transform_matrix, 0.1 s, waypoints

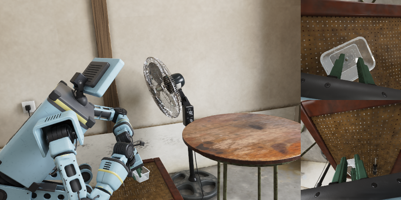R 470 -202 496, 28 36 -89, -95 -3 -31, 19. L 511 -15 424, 34 -23 -91, -30 -94 13, 31. Camera 333 -1392 1176, 19 95 -24, 97 -21 -8
right matrix: 0.141 -0.949 0.281 0.470 -0.934 -0.034 0.356 -0.202 -0.328 -0.313 -0.891 0.496; gripper: 0.019
left matrix: 0.891 -0.302 0.338 0.511 -0.232 -0.944 -0.233 -0.015 0.390 0.129 -0.912 0.424; gripper: 0.031

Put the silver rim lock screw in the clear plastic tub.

right matrix: 0.139 -0.951 0.277 0.469 -0.935 -0.033 0.354 -0.201 -0.327 -0.308 -0.893 0.496
left matrix: 0.891 -0.297 0.344 0.487 -0.224 -0.946 -0.234 0.001 0.395 0.131 -0.909 0.523; gripper: 0.045
